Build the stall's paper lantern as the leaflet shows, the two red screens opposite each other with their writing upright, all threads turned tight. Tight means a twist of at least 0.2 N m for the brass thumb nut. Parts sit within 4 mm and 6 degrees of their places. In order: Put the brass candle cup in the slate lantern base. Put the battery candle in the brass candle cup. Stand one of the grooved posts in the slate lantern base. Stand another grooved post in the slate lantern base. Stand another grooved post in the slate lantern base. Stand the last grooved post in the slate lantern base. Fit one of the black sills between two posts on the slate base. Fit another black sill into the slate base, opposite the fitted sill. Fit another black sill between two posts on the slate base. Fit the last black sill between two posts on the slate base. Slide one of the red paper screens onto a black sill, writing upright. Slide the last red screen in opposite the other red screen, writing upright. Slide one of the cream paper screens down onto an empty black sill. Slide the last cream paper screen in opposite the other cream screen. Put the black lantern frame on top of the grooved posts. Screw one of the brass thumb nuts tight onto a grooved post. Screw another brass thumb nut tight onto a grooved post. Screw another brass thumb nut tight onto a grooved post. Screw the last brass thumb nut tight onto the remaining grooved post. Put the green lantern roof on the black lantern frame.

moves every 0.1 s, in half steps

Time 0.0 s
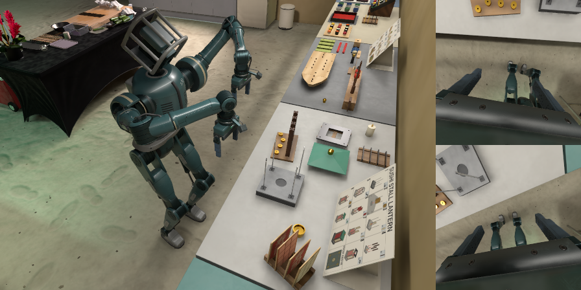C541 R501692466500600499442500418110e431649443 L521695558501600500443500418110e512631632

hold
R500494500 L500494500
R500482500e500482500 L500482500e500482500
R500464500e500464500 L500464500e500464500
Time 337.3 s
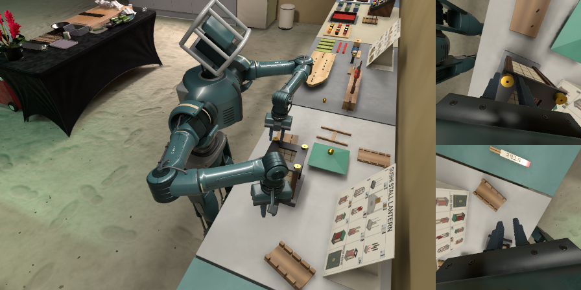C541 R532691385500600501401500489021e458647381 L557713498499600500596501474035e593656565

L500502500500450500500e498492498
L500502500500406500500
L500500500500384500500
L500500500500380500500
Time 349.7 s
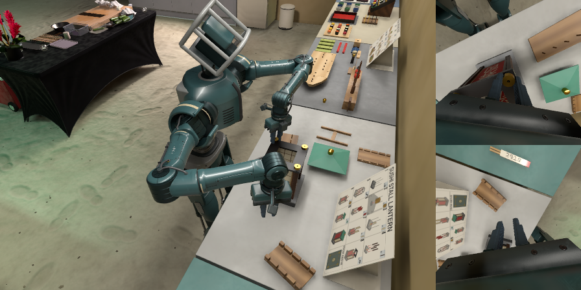C541 R532691385500600501401500489021e458647381 L557714498499600500587501550024e593654565

hold
L502500502500516500500
L502500502500530500500
L502500502500524500500
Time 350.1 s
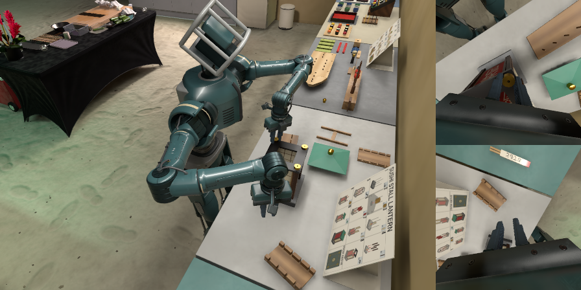C541 R532691385500600501401500489021e458647381 L557714498499600500592501539024e593655565

hold
hold
L504500503500502500518
hold
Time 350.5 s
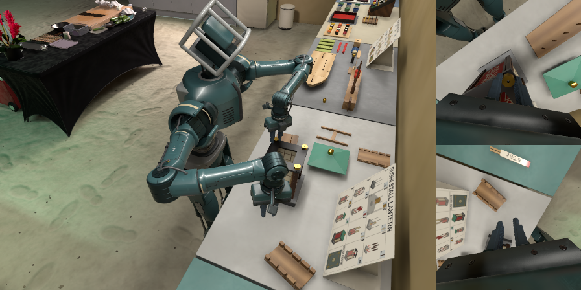C541 R532691385500600501401500489021e458647381 L557714498499600500593501537030e593655565

hold
hold
L500496500500500500512
L504478503500496500500
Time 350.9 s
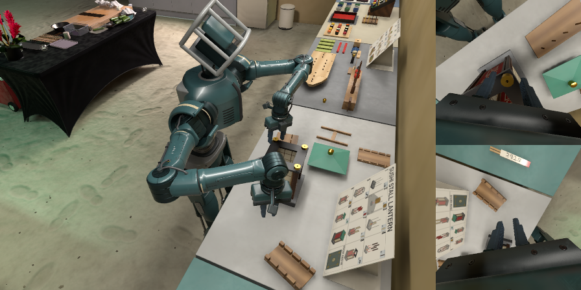C541 R532691385500600501401500489021e458647381 L557714499499600500593501536051e593655565

L513458508500488498500
L535454521500468498500
L557462531500450500500
L577482535500438500500
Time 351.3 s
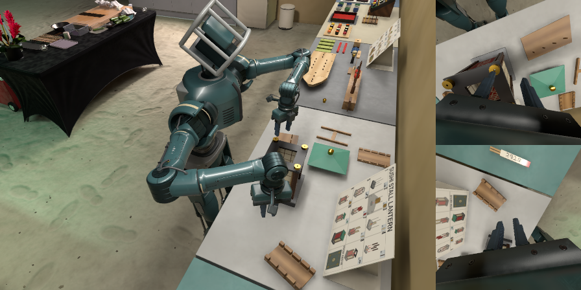C541 R532691385500600501401500489021e458647381 L566704503499600499580501560054e592651573

L590500531500436500500
L599522524500438500500e489508547
L606540520500442500500
L607554516500448498500
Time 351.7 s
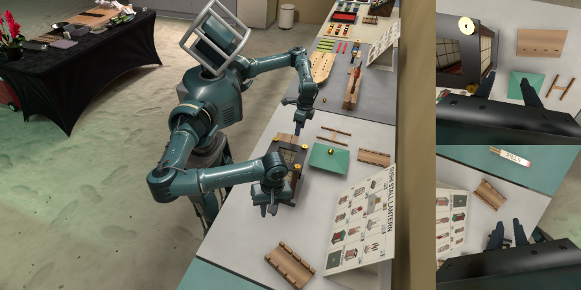C541 R532691385500600501401500489021e458647381 L588710509499600499546501589054e589653583

L603562515500454500500
L599568514500460500500
L597572514500464498500
L595572514500466498500
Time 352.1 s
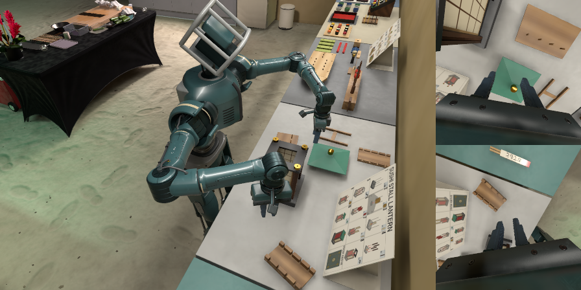C541 R532691385500600501401500489021e458647381 L609725512499600500518500598054e589660584

L595574515500468498500e506524479
L593574515500470498500
L587570512498472498500
L569558511498478500500
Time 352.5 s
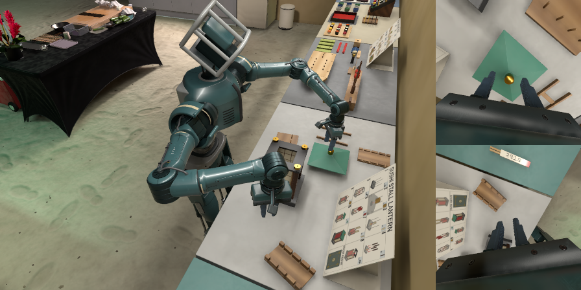C541 R532691385500600501401500489021e458648381 L628740516499600500496500600054e590666579

L550542507500484500500
L526520501500492498500
hold
L500500498
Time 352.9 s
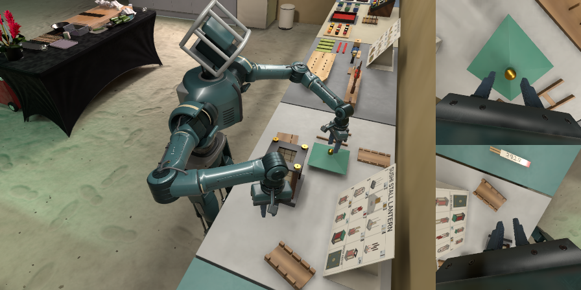C541 R532691385500600501401500489021e458648381 L633744517500600501490499600054e591669576

hold
L500504500
L499518504
L499534508500500498500
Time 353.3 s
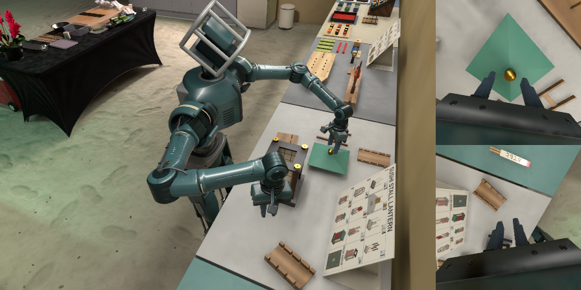C541 R532691385500600501401500489021e458648381 L632747518500600500491500600054e591670576

L499546506
L500546502
L500530500
L500510500
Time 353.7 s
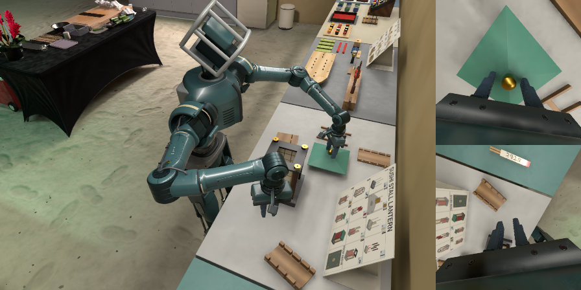C541 R532691385500600501401500489021e458648381 L632754518501600501491499600054e590674575

hold
L500500500498500500460
L500500500498500500460
L500500500500500500460
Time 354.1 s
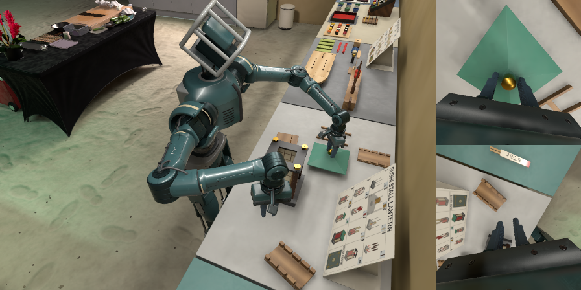C541 R532691385500600501401500489021e458648381 L632754518501600500491500600037e590674575

L500500500500500500460
L500500500500500500467
hold
hold
hold
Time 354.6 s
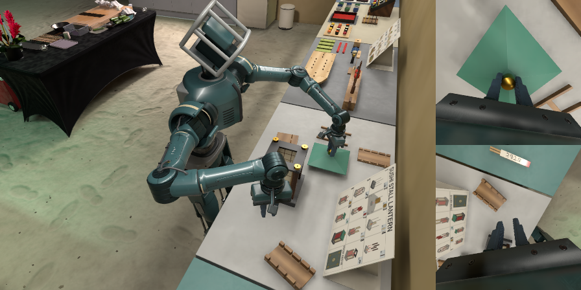C541 R532691385500600501401500489021e458648381 L632754518501600500491500600027e590674575

L500476500
L498448500
L498416498500502500500
L493396493500508500500e504448513
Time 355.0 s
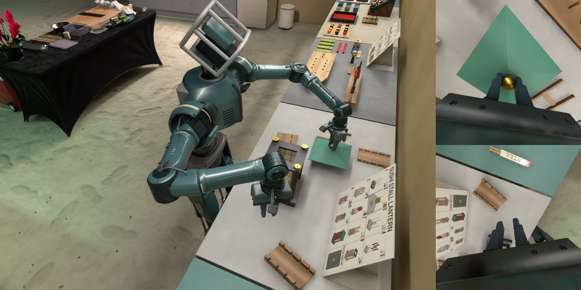C541 R532691385500600501401500489021e458648381 L632745518501600500491500600027e590670578

L485384481500522500500e502444509
L475384469500536500500e505446497
L469388460500546500500
L466390455500552500500
